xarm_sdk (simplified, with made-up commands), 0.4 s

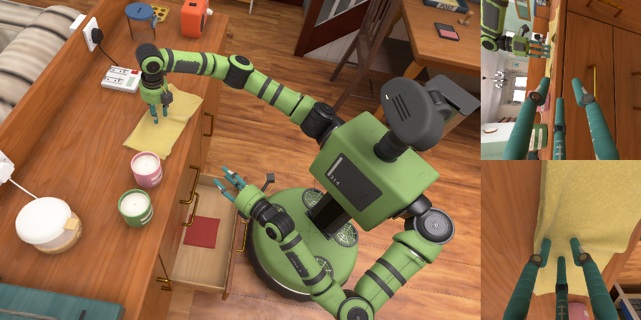R 457 -562 603, 0 0 -100, -98 21 0, 35. L 406 -247 601, 10 -98 -18, -66 7 -75, 41. Camera 713 75 1383, -41 -37 -83, -79 59 13
right.set_servo_cartesian([457.4, -562.0, 603.2, -180.0, 0.0, -102.2])
right.set_gripper_position(295)
left.set_servo_cartesian([405.9, -247.1, 601.3, -103.5, -39.5, -165.3])
left.set_gripper_position(338)

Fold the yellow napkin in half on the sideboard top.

right.set_servo_cartesian([435.0, -537.9, 615.2, -179.9, 0.0, -102.2])
right.set_gripper_position(616)
left.set_servo_cartesian([405.9, -247.1, 601.5, -103.6, -39.5, -165.2])
